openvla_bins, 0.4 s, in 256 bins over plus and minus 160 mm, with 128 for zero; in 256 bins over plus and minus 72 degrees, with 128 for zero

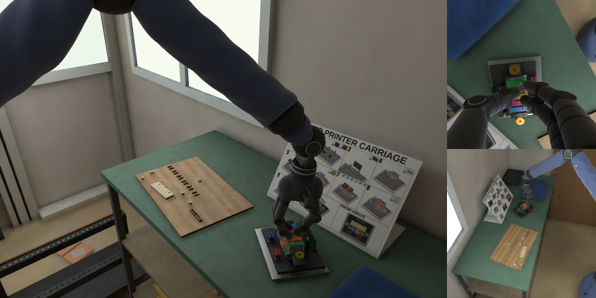R 187 215 904, -4 88 47, -100 -3 -2, 2, tips 0 -14 176, 15 12 179, -15 8 177. Base. Camera 736, -1 -88 -47

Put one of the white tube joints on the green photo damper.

129 135 131 128 128 128 0 128 128 128 128 128 128 128 128 128 128 128 128
